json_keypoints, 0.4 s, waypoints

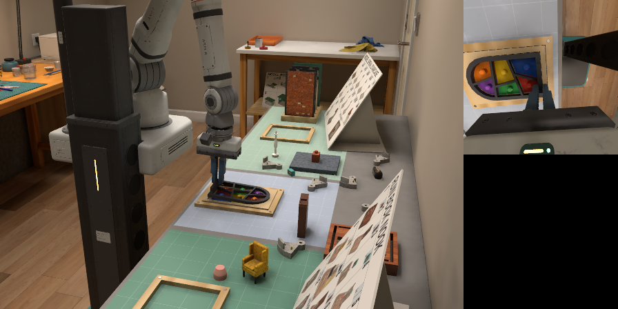R -81 -300 42, 1 5 -100, -8 100 5, 7. Base. Camera -1211 -774 580, 87 33 -36, 36 -93 0
{"arm": {"points": [-81.5, -306.2, 161.6, -79.5, -313.5, 41.0, -81.6, -286.3, 42.5]}, "base": [0.0, 0.0, 0.000]}

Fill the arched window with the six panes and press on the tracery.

{"arm": {"points": [-82.1, -298.3, 154.2, -80.5, -308.2, 34.2, -82.0, -288.3, 34.2]}}
